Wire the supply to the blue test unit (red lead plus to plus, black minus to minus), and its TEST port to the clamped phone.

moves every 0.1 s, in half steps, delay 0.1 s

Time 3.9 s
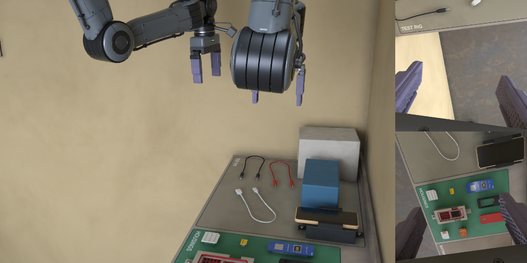C518 R549566508500600501595501470094e528525421 L509566584504600501444503417094e449527516

hold
B500501498
B500502492
B499504484
B498506476
B498508468
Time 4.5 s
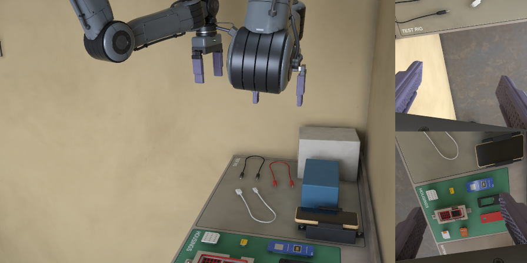C518 R550566507500600501595501468094e526525420 L511566584504600501442503418094e450527517

B498509460
B498511453
B497513447
B497515442
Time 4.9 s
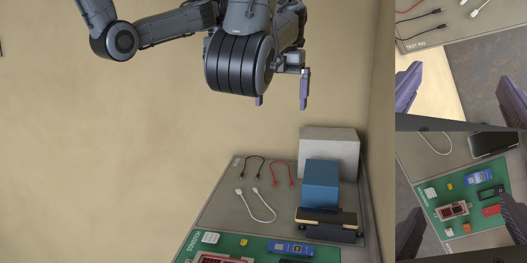C518 R550566499500600501590501457094e517525416 L521566580504600500433503426094e452527521

B497516436
B497517431
B496518427
B496518424
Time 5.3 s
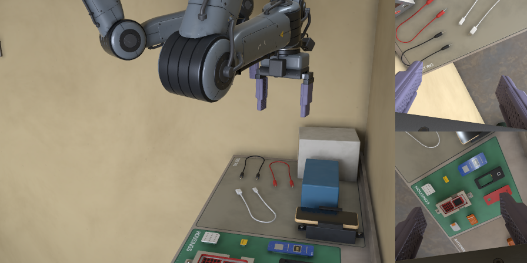C518 R549566486500600501580501440094e500525411 L536566571504600499420503440094e457527527

B496519422
B497520420
B497520419
B496520419
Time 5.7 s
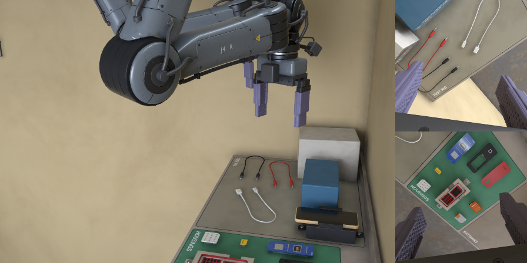C518 R544566471500600501563501423094e478525410 L552566556504600498408503461094e464527532

B496520419
B496520421
B496519424
B497518426
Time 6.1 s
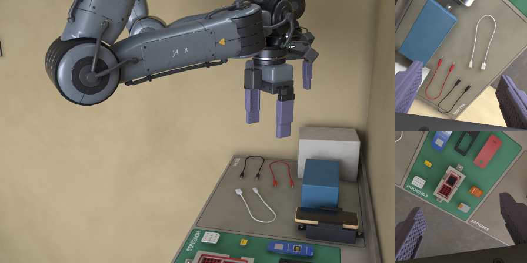C518 R535566457500600501542501409094e456525414 L564566538503600497401503485094e473527536

B497517430
B497516435
B497515440
B497513446
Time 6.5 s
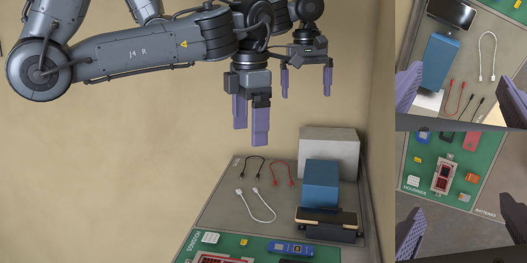C518 R525566447501600501522501402094e439525422 L571566520503600497400503507094e482527538

B497511452
B498510459
B498508466
B499507474
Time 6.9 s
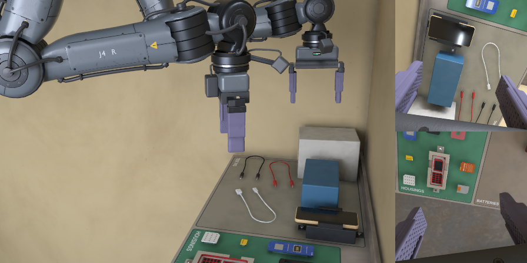C518 R516566441501600501507501400094e428525430 L573566506502600496403503522094e487527538

B499505482
B499502490
hold
hold
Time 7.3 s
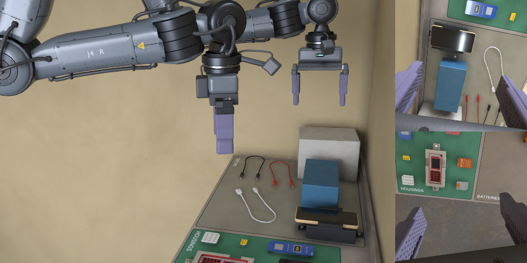C518 R513566440501600501501501400094e424525433 L573566501502600496404503528094e490527537

hold
hold
hold
R500502500 L500502500
R500510500e500510500 L500510500e500510500
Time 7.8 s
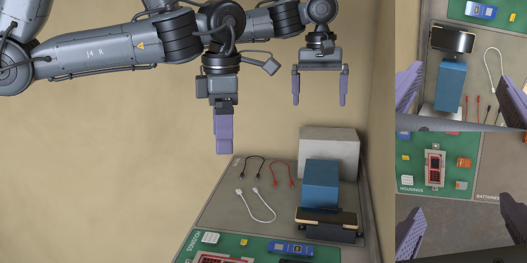C518 R513566439501600501501501400094e424525433 L573566501502600496404503528094e490527537

R500520500e500522500 L500520500e500522500
R500532500e500534500 L500532500e500534500
R500542500e500540500 L500542500e500540500
R500550500e499542498 L500550500e498542501
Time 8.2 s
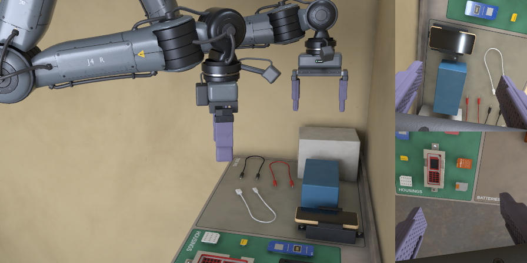C518 R513571439501600501501501400094e424530433 L573570501502600496404503528094e490531537

R500548500e499540498 L500548500e498542501
R500546500e499540498 L500546500e497542500
R500542500e499540498 L500544500e500540500
R500538500e500540500 L500538500e500540500
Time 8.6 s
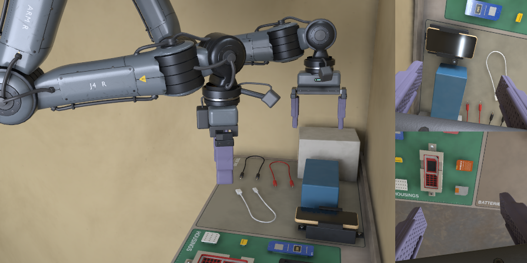C518 R513582439501600501501501400094e424539433 L573581501502600496404503528094e489541537

R500538500e500540500 L500536500e500540500
R500540500e500540500 L500540500e500540500
R500540500e500540500 L500542500e500540500
R500540500e500540500 L500540500e500540500
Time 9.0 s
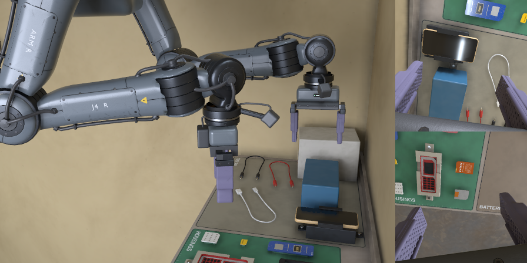C518 R513591439501600501501501400094e424548432 L573590501502600496404503528094e489550537

R500540500e500540500 L500538500e500540500
R500538500e501540502 L500538500e500540500
R500536500e501540502 L500538500e500540500
R500538500e500540500 L500538500e500540500
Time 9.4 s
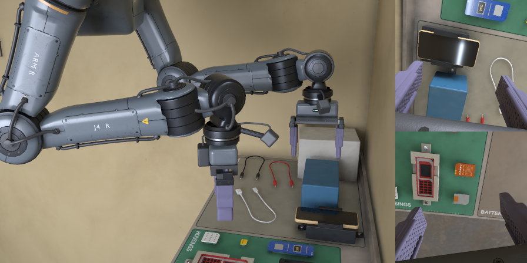C518 R513600439501600501501501400094e424557433 L573599501502600496404503528094e489559537

R500540500e500540500 L500540500e500540500
R500536500e501540502 L500536500e501540502
R500526500e501540504 L500526500e503538500
R500514500e501524504 L500512500e503524500
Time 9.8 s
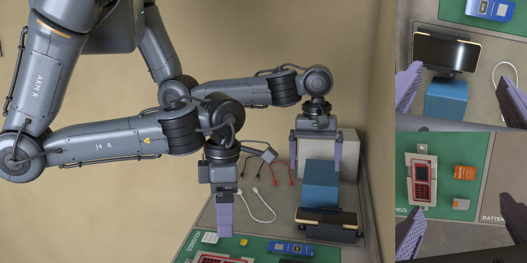C518 R513608439501600501501501400094e424566433 L573608501502600496404503528094e489567537

L500504500
hold
hold
hold
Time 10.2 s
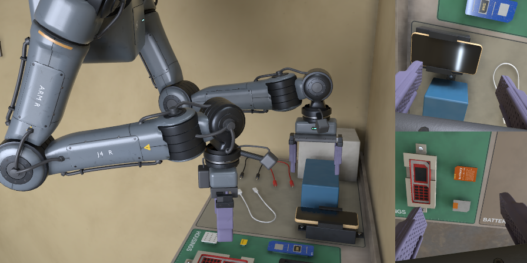C518 R513609439501600501501501400094e424569433 L573609501502600496404503528094e490570537

hold
L502502506501510494500
L502502513505524489496
L502504516508544487500
L503504518509562486492
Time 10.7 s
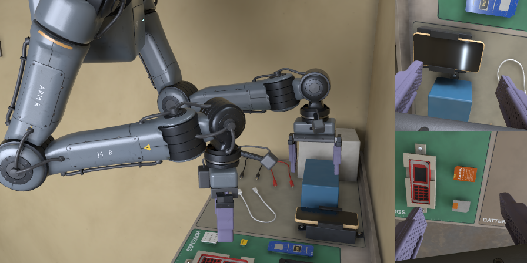C518 R513610439501600501501501400094e424569433 L573609502506600497407507536094e488571539

L504504519514574482500
L503506525520582480493
L506506528526584481500
L507504530527582483496
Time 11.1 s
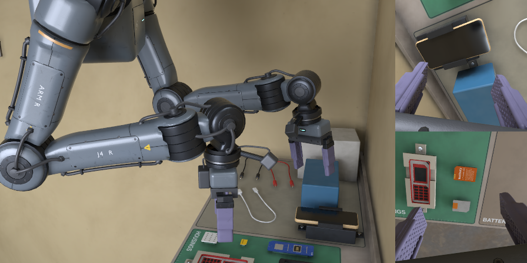C518 R513610439501600501501501400094e424569433 L574610507519598502441510580082e484573546

L505506534528584484500
L502508540532586487495
L501508546533584488500
L502508548535584490497
